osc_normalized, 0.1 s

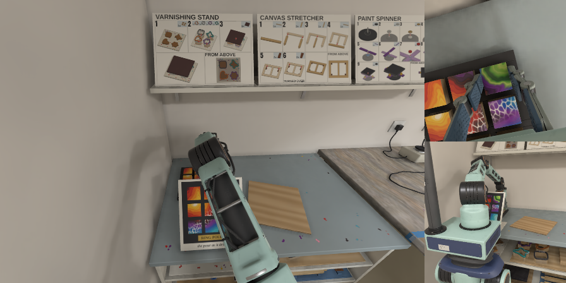R 776 72 922, 34 -2 -94, -2 -100 1, 51. Base. Camera 9 127 1585, 85 -8 -52, -9 -100 0

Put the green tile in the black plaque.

[-0.002, 0.001, -0.002, 0.000, 0.000, 0.000, 0.40, 0.000, 0.000, 0.000]
